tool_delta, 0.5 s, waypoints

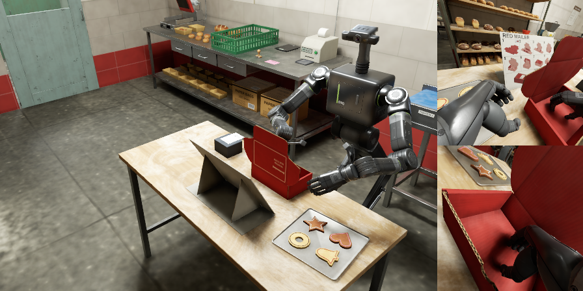R 260 1041 1464, 0 100 0, -44 0 -90, 41, tips 14 18 124, 21 74 125, 4 74 125, -13 75 121, -27 77 110. L 376 913 1237, -34 71 62, 88 1 47, 41, tips 16 -19 124, 21 -75 125, 4 -75 125, -12 -75 122, -27 -77 109. Base. Camera 1879, -2 50 86, 100 4 0

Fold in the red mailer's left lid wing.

R499499509500500500485t502504500i500500500m500500500r500500500l500500500 L502476503500500500499t500499500i500500500m500500500l500500500 B500500500
